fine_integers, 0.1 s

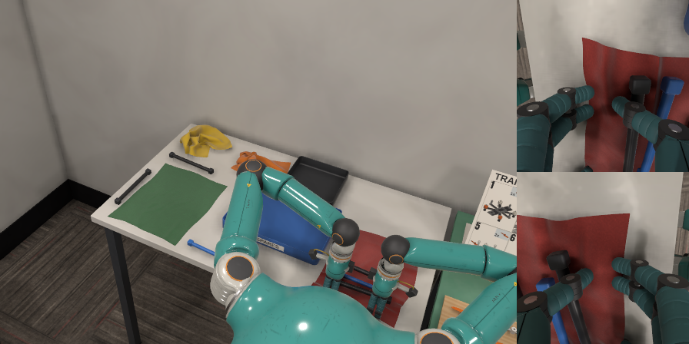R 340 -90 18, 0 0 -100, -100 8 0, 19, tips 0 -19 145, 12 18 146, -12 17 147. L 340 41 18, 1 0 -100, 100 -1 1, 19, tips 0 19 145, 12 -17 146, -12 -17 146. Base. Camera -567 -84 1163, 71 29 -64, 42 -91 5
33959,-8952,1777,21249,-23078,21,1939,0,-1907,14521,1152,1760,14641,-1151,1724,14678,34002,4091,1845,22267,22078,64,1874,0,1867,14500,1151,-1715,14627,-1152,-1720,14624,0,0,0

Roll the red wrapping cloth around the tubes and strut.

33959,-8953,1377,21247,-23075,12,1968,0,-1914,14518,1152,1699,14634,-1151,1736,14699,34001,4091,1445,22273,22075,70,1915,0,1868,14546,1151,-1703,14632,-1151,-1707,14629,2,-6,0
